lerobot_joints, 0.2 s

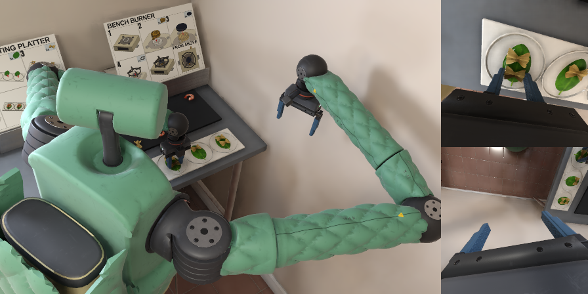R joints 93 48 -78 116 -83 102 -111, 679 -177 414, 0 0 -100, 0 100 0, 110. L joints 59 56 -86 124 63 -82 -40, 569 219 29, 0 0 -100, 94 -34 0, 41. Torso joints 807. Base. Camera -382 -510 1365, 61 34 -71, 57 -81 10
{"right_j1.pos": 92.7, "right_j2.pos": 48.0, "right_j3.pos": -78.1, "right_j4.pos": 116.1, "right_j5.pos": -82.5, "right_j6.pos": 101.6, "right_j7.pos": -111.0, "right_grip.pos": 100, "left_j1.pos": 59.3, "left_j2.pos": 55.8, "left_j3.pos": -86.2, "left_j4.pos": 124.4, "left_j5.pos": 63.1, "left_j6.pos": -81.9, "left_j7.pos": -39.9, "left_grip.pos": 37, "t1.pos": 806.9, "forward.pos": 0.0, "left.pos": 0.0, "turn_left.pos": 0.0}

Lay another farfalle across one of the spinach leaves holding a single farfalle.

{"right_j1.pos": 92.7, "right_j2.pos": 48.0, "right_j3.pos": -78.1, "right_j4.pos": 116.1, "right_j5.pos": -82.5, "right_j6.pos": 101.6, "right_j7.pos": -111.0, "right_grip.pos": 100, "left_j1.pos": 59.3, "left_j2.pos": 55.8, "left_j3.pos": -86.2, "left_j4.pos": 124.4, "left_j5.pos": 63.1, "left_j6.pos": -81.9, "left_j7.pos": -40.2, "left_grip.pos": 33, "t1.pos": 806.9, "forward.pos": 0.1, "left.pos": 0.1, "turn_left.pos": 0.0}
